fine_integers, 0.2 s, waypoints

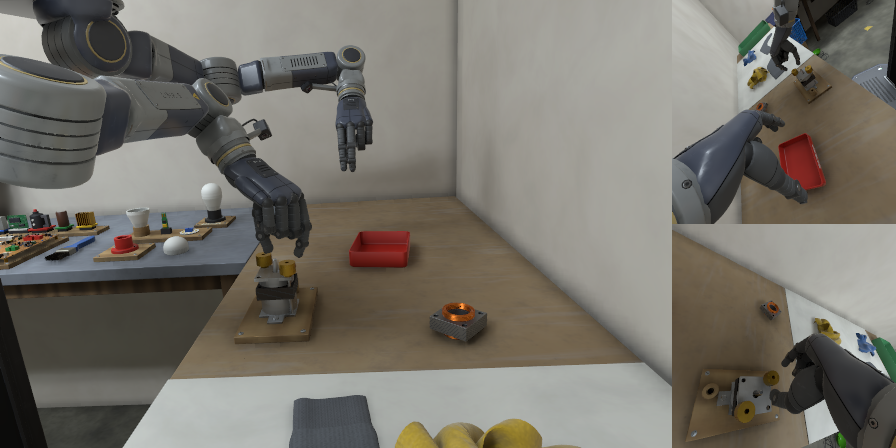R 412 177 127, 0 0 -100, 98 -21 0, 25, tips 15 19 124, 15 74 125, 7 44 74, -10 40 66, -21 39 59. L 418 525 207, 0 0 -100, -27 96 0, 96, tips 15 12 123, 24 -105 124, 6 -106 125, -10 -40 66, -21 -39 60. Base. Camera 692 -389 326, -31 91 -26, 95 30 -6
41245,17746,12663,-24411,-19769,32,2499,1451,1908,12426,1508,7435,12499,657,4380,7412,-982,4026,6565,-2128,3900,5941,41837,52545,20683,-4359,31099,-6,9600,1503,1228,12299,2394,-10540,12434,598,-10619,12530,-1017,-4035,6620,-2131,-3872,6000,0,0,0

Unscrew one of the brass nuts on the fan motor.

41262,17731,12682,-24404,-19773,27,3848,1451,656,12576,1756,8754,12707,508,5079,9669,-985,4030,6580,-2103,3902,5942,41851,52536,20688,-4361,31097,0,9600,1501,1199,12308,2312,-10567,12423,601,-10621,12530,-1024,-4055,6608,-2126,-3901,6074,2,-6,1
